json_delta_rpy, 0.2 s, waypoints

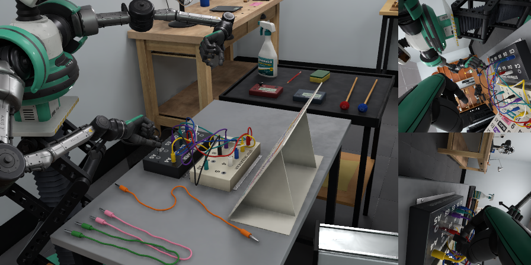R 366 -57 906, 84 6 -54, -6 100 1, 1, tips 16 35 124, 16 59 126, 7 45 63, -10 43 56, -22 42 51. L 563 202 1074, 26 -86 -43, 95 30 -1, 8, tips 15 -30 124, 15 -63 125, 6 -43 74, -10 -40 66, -22 -39 59. Base. Camera 580 -1249 1550, -6 89 -46, 100 3 -7

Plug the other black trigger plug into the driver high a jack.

{"right": {"position": {"x": 0.0, "y": 0.1, "z": -0.9}, "grip": 0.00, "thumb": {"thumb_x": 1.1, "thumb_y": 14.3, "thumb_z": -4.5}, "index": {"index_x": 2.6, "index_y": -14.0, "index_z": -5.3}, "middle": {"middle_x": -0.1, "middle_y": 0.1, "middle_z": 0.2}, "ring": {"ring_x": 0.3, "ring_y": -0.1, "ring_z": 0.3}, "little": {"little_x": 0.4, "little_y": 0.0, "little_z": 0.0}}, "left": {"position": {"x": -0.1, "y": 0.1, "z": 0.0}, "thumb": {"thumb_x": -0.3, "thumb_y": 0.5, "thumb_z": 0.5}, "index": {"index_x": 0.0, "index_y": 0.2, "index_z": 0.5}, "middle": {"middle_x": -0.1, "middle_y": -0.1, "middle_z": -0.1}, "ring": {"ring_x": -0.1, "ring_y": 0.1, "ring_z": -0.6}, "little": {"little_x": 0.5, "little_y": -0.8, "little_z": -0.6}}, "base": {"forward": 0.1, "left": 0.0, "turn_left": 0.0}}
